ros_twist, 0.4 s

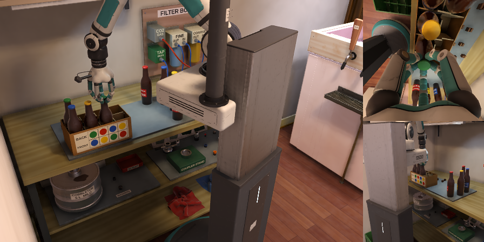R 510 197 225, 0 0 -100, 50 -87 0, 21, tips 0 -18 146, 18 -6 146, 11 16 146, -11 14 147, -16 -5 146. Base. Camera -579 899 888, 57 -63 -52, -73 -68 1

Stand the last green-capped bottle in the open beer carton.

twist: {linear: {x: -0.001, y: 0.002, z: -0.019}, angular: {x: 0.00, y: 0.00, z: 0.00}}
gripper: {position: 0.006}
thumb: {thumb_x: 0.000, thumb_y: -0.027, thumb_z: 0.016}
index: {index_x: 0.036, index_y: -0.013, index_z: 0.025}
middle: {middle_x: 0.023, middle_y: 0.028, middle_z: 0.024}
ring: {ring_x: -0.022, ring_y: 0.030, ring_z: 0.024}
little: {little_x: -0.035, little_y: -0.015, little_z: 0.025}
cmd_vel: {linear: {x: 0.000, y: 0.000}, angular: {z: 0.000}}
